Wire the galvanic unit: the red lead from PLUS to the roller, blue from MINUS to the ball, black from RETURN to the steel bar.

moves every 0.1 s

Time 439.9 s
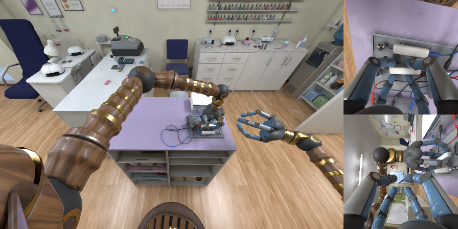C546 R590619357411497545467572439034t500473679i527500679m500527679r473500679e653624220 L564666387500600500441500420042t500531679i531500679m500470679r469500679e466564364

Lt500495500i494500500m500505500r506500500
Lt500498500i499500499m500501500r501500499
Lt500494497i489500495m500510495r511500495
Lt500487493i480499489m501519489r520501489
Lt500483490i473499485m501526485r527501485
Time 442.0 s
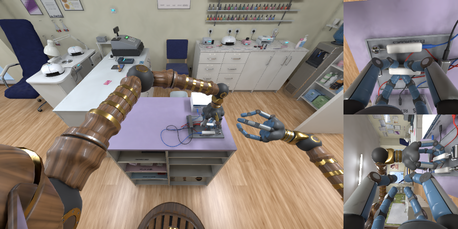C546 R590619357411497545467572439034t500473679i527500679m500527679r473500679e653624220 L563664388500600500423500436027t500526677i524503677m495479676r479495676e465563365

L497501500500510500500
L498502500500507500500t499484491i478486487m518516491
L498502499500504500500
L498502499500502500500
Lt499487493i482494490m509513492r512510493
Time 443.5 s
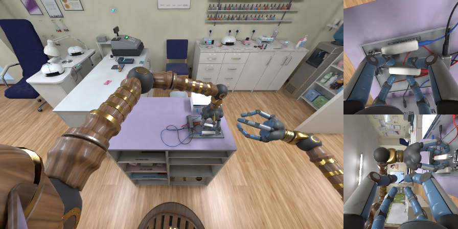C546 R590619357411497545467572439034t500473679i527500679m500527679r473500679e653624220 L562666388500600500416500445055t500538679i537501678m499464678r462499678e464565365

Lr500501500
hold
hold
L499497499
L499494499
L498488499e501492499
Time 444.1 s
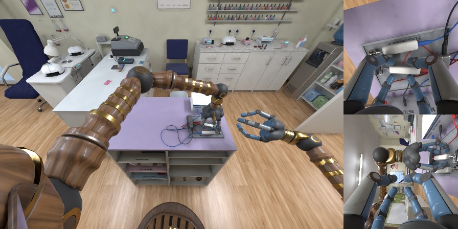C546 R590619357411497545467572439034t500473679i527500679m500527679r473500679e653624220 L562664388500600500416500445056t500538679i538500679m500463679r462500678e464564365

L497480499
L493468497
L485458494e484477502
L472455489502500499500e468467502
L462455485504500497500t500503500i504500500m500496500r497500500e456464501
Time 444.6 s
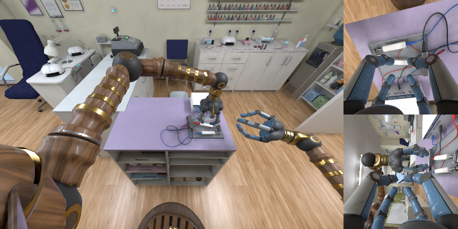C546 R590620357411497545467572439034t500473679i527500679m500527679r473500679e653624220 L553645385502600503416503445057t500538679i538500679m500462679r462500678e454551365

L454460482504500497500t500508500i509500500m500491500r491500500e448467498
Rt500497500i503500500m500503500r497500500 L451463481504500497500t500512500i513500500m500487500r487500500e447467494
Rt500491500i508500500m500509500r492500500 L450468480505500497500
Rt500486500i513500500m500514500r486500500 L449470479505500497500
Ri511500500 L448471479504500497500i502500500e440493488
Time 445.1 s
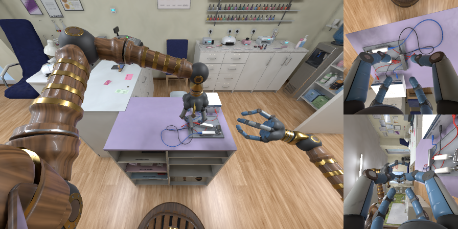C546 R590620357411497545467572439055t500462679i536500679m500536679r463500679e653624221 L527626375509599514417515446082t500551679i551500679m500449679r449500678e423532361

Rr493500500 L449471480504500497500e441497485
L455476483503500499500e452498485
L465481486501500500500e463510490
L478488491500500500500e477512495
L488494496
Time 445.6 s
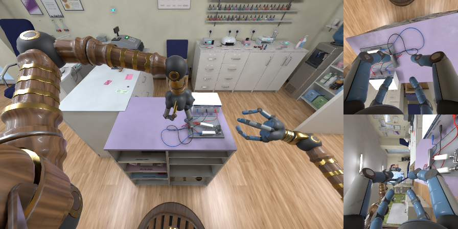C546 R591619357411497545467572439063t500459679i541500679m500541679r459500679e654624221 L509616368512597519417520447082t500551679i551500679m500449679r449500678e398533354

L495497498
hold
hold
hold
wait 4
L498500500
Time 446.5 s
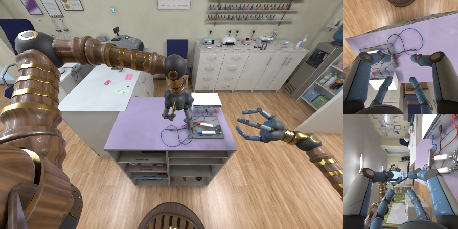C546 R591620357411497545467572439063t500459679i541500679m500541679r459500679e654624221 L508615367511598518417519447082t500551679i551500679m500449679r449500678e397533354

hold
hold
hold
hold
hold
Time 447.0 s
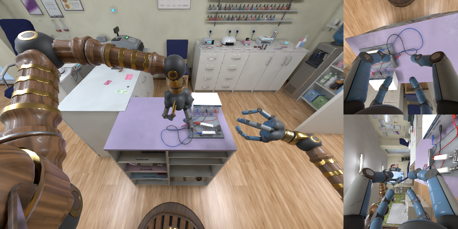C546 R591620357411497545467572439063t500459679i541500679m500541679r459500679e654624221 L508615368511598518417519447082t500551679i551500679m500449679r449500678e397533354

hold
hold
hold
hold
hold
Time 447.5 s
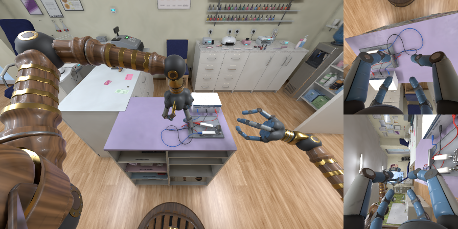C546 R591620357411497545467572439063t500459679i541500679m500541679r459500679e654624221 L508615368511598518417519447082t500551679i551500679m500449679r449500678e397533354

done
